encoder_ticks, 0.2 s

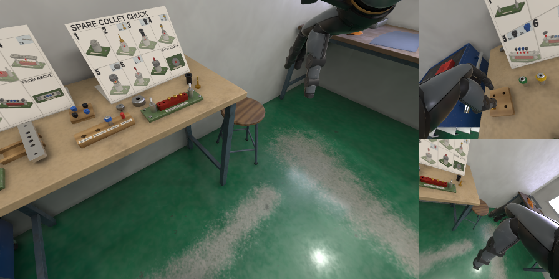R joints 71 71 -27 110 -104 102 -133, 498 -160 270, 0 0 -100, 100 0 0, 96, tips 17 -13 122, 29 106 123, 6 107 125, -18 107 121. L joints 17 130 -63 82 113 -32 44, 303 838 113, 1 0 -100, -36 -93 -1, 10, tips 17 -28 124, 25 -65 125, 6 -44 74, -13 -40 66. Torso joints 549. Base. Camera 130 5 454, 69 5 -73, 7 -100 0
2858,2859,1746,3294,869,3206,536,96,17,-13,122,29,106,123,6,107,125,-18,107,121,2241,3523,1327,2975,3332,1679,2547,10,17,-28,124,25,-65,125,6,-44,74,-13,-40,66,549,0,0,2048

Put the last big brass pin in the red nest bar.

2858,2859,1745,3294,869,3206,536,96,17,-13,122,29,106,124,6,107,125,-18,107,121,2240,3526,1248,2986,3365,1750,2532,11,17,-28,124,25,-65,125,6,-43,74,-13,-40,66,549,0,0,2048
